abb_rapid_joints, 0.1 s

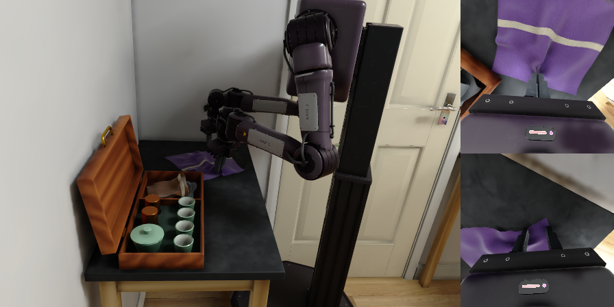R joints -3 0 -11 97 -8 -94 59, 429 -138 14, 0 0 -100, -64 -77 0, 36. L joints -16 14 -26 115 -26 -79 26, 339 62 30, 21 -12 -97, -50 -87 0, 3. Torso joints 835. Base. Camera -9 1132 600, 25 -87 -41, -95 -30 6
T_ROB_R: MoveAbsJ [-2.7,-0.2,-11.5,97.0,-7.9,-94.2,59.2], vmax, fine, tool0;
T_ROB_R: g_MoveTo 35.7;
T_ROB_L: MoveAbsJ [-16.5,14.1,-26.5,115.3,-26.3,-79.3,26.5], vmax, fine, tool0;
T_ROB_L: g_MoveTo 2.6;
Set_torso [835.1];
Set_base [0.0,0.0,0.0];

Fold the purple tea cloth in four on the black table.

T_ROB_R: MoveAbsJ [-2.9,-0.1,-11.5,97.1,-7.9,-94.1,59.3], vmax, fine, tool0;
T_ROB_R: g_MoveTo 35.8;
T_ROB_L: g_MoveTo 3.8;
Set_base [0.1,0.0,0.0];
